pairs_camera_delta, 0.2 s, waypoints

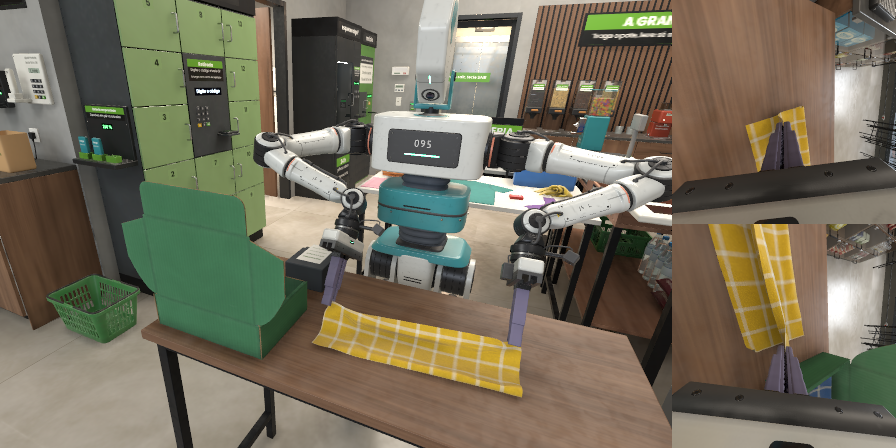R -18 187 887, -25 95 -20, -54 -31 -78, 2. L 377 245 765, -25 95 -20, -27 -27 -93, 2. Base. Camera 558, 2 -93 -36

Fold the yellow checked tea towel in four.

R: position x=+2 y=+5 z=+10 rotation rx=-0.4 ry=-1.8 rz=+0.4 grip=-1 | L: position x=+3 y=+5 z=+10 rotation rx=-0.5 ry=-0.1 rz=+0.2 grip=-1 | base forward=+0 left=+0 turn_left=+0.0
